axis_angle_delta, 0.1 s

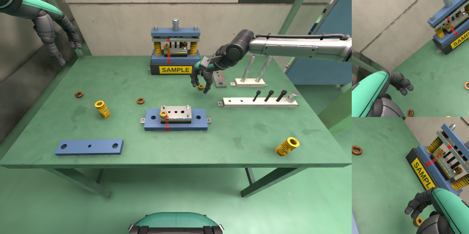R 591 -97 78, -3 -1 -100, 83 56 -3, 38, tips 15 20 124, 24 73 125, 6 73 125, -10 40 66, -21 39 60. L 517 287 260, -1 1 -100, -100 0 1, 71, tips 15 -4 124, 24 -89 125, 6 -89 125, -10 -40 66, -21 -39 59. Base. Head 0 44. Camera 138 0 461, 62 0 -79, 0 -100 0

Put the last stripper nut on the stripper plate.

right position: 4.2 -1.3 -1.1; rotation: 0.04 0.04 1.00 12.5; gripper: 3.9; thumb: 0.0 0.0 0.0; index: 0.0 0.0 0.0; middle: 0.0 0.0 0.0; ring: 0.0 0.0 0.0; little: 0.0 0.0 0.0
left position: 0.1 0.0 0.0; rotation: -0.24 0.93 -0.26 0.1; gripper: 7.0; thumb: 0.0 0.0 0.0; index: 0.0 0.0 0.0; middle: 0.0 0.0 0.0; little: 0.0 0.0 -0.1
base: 0.0 0.0 0.0
